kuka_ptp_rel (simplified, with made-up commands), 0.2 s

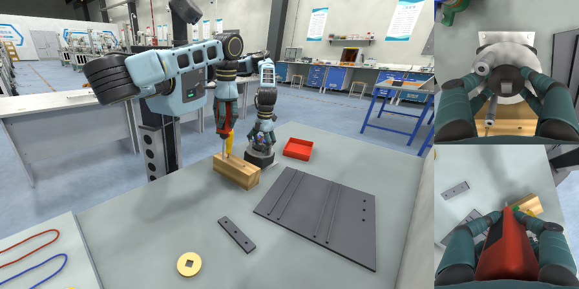R joints 108 65 -86 125 -71 102 112, 369 -224 256, 0 1 -100, -65 76 1, 16, tips 19 -15 129, 19 17 130, -19 19 131, -19 -17 130. L joints 104 11 -114 91 -76 69 53, 448 -4 89, 0 0 -100, 94 -35 0, 39, tips 19 27 131, 19 -29 131, -19 -29 131, -19 28 131. Torso joints 669. Base. Camera 612 -778 476, -39 81 -44, 90 44 2

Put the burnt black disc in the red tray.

R: PTP_REL {A1 0.02, A2 0.04, A3 0.02, A4 0.08, A5 0.03, A6 0.00, A7 0.05}
R: GRIP(1.5)
L: PTP_REL {A1 0.81, A2 0.34, A3 0.62, A4 0.27, A5 0.63, A6 0.83, A7 -0.16}
L: GRIP(24.5)
